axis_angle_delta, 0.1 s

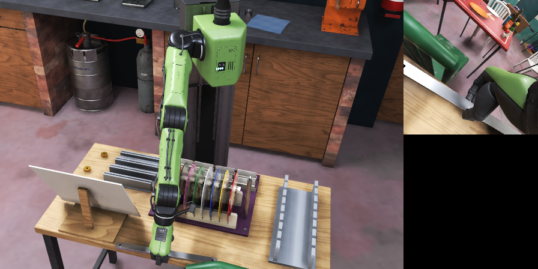R 690 -370 788, -19 6 -98, 87 -45 -20, 17, tips 12 16 125, 20 47 119, 5 48 119, -10 40 66. Base. Camera 1551 -550 1956, -76 25 -60, 28 96 4

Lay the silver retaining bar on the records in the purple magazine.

position: 0.0 0.0 -0.3; rotation: -0.24 0.97 0.01 0.3; gripper: 0.2; thumb: 0.1 1.8 -0.3; index: 0.0 -0.1 0.1; middle: 0.1 -0.7 -0.4; ring: 0.0 0.0 0.0
base: 0.0 0.0 0.0
